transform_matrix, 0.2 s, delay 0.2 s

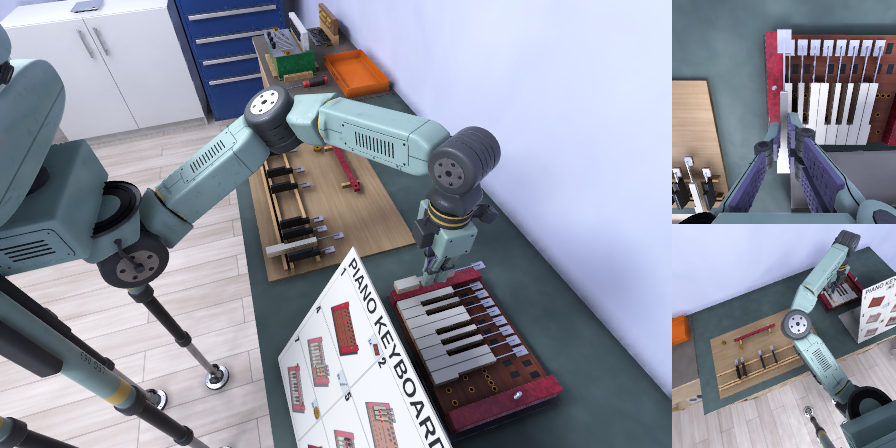R 744 -195 115, -1 0 -100, 0 -100 0, 8. Base. Camera 497 -503 641, 16 66 -73, 96 -28 -4
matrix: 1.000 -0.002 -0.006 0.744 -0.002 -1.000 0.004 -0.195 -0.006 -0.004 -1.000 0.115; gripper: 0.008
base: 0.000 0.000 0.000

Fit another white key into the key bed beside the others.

matrix: 1.000 -0.003 0.000 0.749 -0.003 -1.000 0.001 -0.298 0.000 -0.001 -1.000 0.115; gripper: 0.000
